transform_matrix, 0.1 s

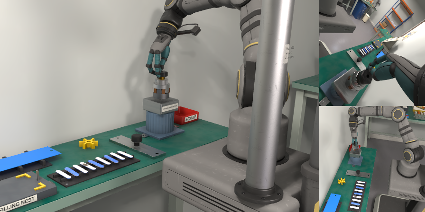R 468 -71 987, 0 1 -100, -23 97 1, 0, tips 19 51 95, 21 53 106, 2 44 101. Base. Camera -483 821 1264, 70 -66 -28, -68 -73 3
matrix: -0.974 -0.228 0.001 0.468 -0.228 0.974 0.008 -0.071 -0.003 0.008 -1.000 0.987; gripper: 0.000; thumb: 0.019 0.051 0.095; index: 0.021 0.053 0.106; middle: 0.002 0.044 0.101
base: 0.000 0.000 0.000

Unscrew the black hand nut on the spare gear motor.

matrix: -0.936 -0.353 -0.001 0.467 -0.353 0.936 0.007 -0.076 -0.001 0.007 -1.000 0.986; thumb: 0.019 0.067 0.083; index: 0.015 0.026 0.094; middle: 0.004 0.035 0.096
